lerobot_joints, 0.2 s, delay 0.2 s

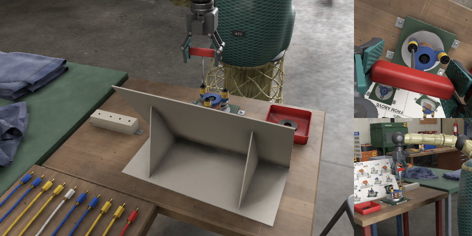R joints 116 26 85 94 113 95 -115, 719 7 203, 0 0 -100, -4 100 0, 82. Torso joints 426. Camera 1534 289 658, -71 -34 -62, -38 92 -7
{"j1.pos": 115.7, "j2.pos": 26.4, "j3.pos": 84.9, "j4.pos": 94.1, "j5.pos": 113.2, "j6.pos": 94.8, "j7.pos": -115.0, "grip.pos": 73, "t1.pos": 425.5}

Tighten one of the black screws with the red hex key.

{"j1.pos": 115.5, "j2.pos": 26.3, "j3.pos": 84.8, "j4.pos": 94.1, "j5.pos": 113.0, "j6.pos": 94.6, "j7.pos": -115.0, "grip.pos": 65, "t1.pos": 425.5}
